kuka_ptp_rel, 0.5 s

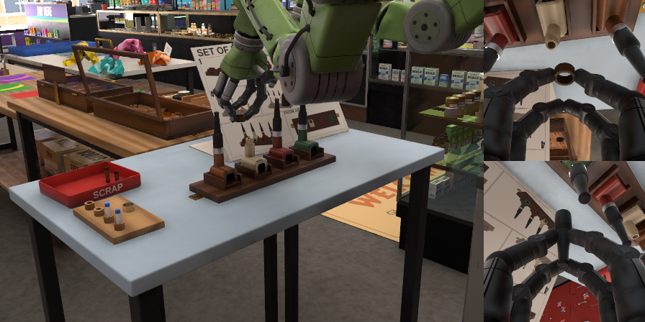R joints 1 -10 49 76 151 124 5, 542 -143 184, 25 24 -94, -70 71 0, 7, tips 19 -12 146, 18 11 146, -18 5 145, -18 -6 146. L joints -26 -4 28 91 135 116 66, 515 15 153, 36 -6 -93, 16 99 0, 16, tips 18 16 146, 18 -16 146, -18 -6 143, -18 6 143. Torso joints 833. Base. Camera -317 713 401, 72 -61 -32, -66 -75 -3

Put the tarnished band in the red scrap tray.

R: PTP_REL {A1 0.03, A2 -0.07, A3 0.04, A4 0.06, A5 0.00, A6 0.03, A7 -0.04}
R: GRIP(0.0)
L: PTP_REL {A1 12.01, A2 5.91, A3 0.94, A4 -4.54, A5 -3.30, A6 3.45, A7 1.37}
L: GRIP(1.4)
